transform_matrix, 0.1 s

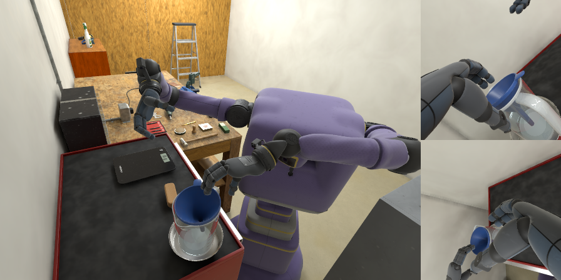R 474 -415 307, 44 88 -17, 61 -43 -67, 76, tips 16 -6 106, 26 86 107, 7 86 107. L 544 -219 192, 34 -34 -88, -57 66 -48, 69, tips 17 4 106, 26 -80 108, 7 -80 108. Camera 928 -148 589, -81 -22 -55, -29 95 6
right matrix: 0.659 0.609 0.442 0.474 -0.193 -0.430 0.882 -0.415 0.727 -0.666 -0.166 0.307; gripper: 0.076; thumb: 0.016 -0.006 0.106; index: 0.026 0.086 0.107; middle: 0.007 0.086 0.107
left matrix: -0.748 -0.572 0.336 0.544 -0.663 0.665 -0.344 -0.219 -0.027 -0.481 -0.876 0.192; gripper: 0.069; thumb: 0.017 0.004 0.106; index: 0.026 -0.080 0.108; middle: 0.007 -0.080 0.108

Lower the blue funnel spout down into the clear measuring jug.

right thumb: 0.017 -0.006 0.105
left matrix: -0.749 -0.571 0.336 0.532 -0.662 0.665 -0.345 -0.207 -0.027 -0.481 -0.876 0.221; gripper: 0.075; thumb: 0.017 0.005 0.106; index: 0.026 -0.086 0.107; middle: 0.007 -0.085 0.107
